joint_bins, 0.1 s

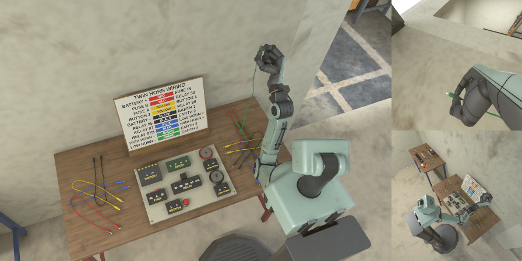R joints 27 34 135 24 -58 94, 634 -148 701, 76 53 38, 53 -84 12, 0, tips 22 42 129, 25 64 131, 8 54 75, -14 52 67. Torso joints 673. Base. Camera -202 447 1574, 52 -21 -83, -34 -94 3

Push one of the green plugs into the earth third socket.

128 128 128 128 128 128 1 128 128 128 128 128 128 128 128 128 128 128 128 128 128 128 128
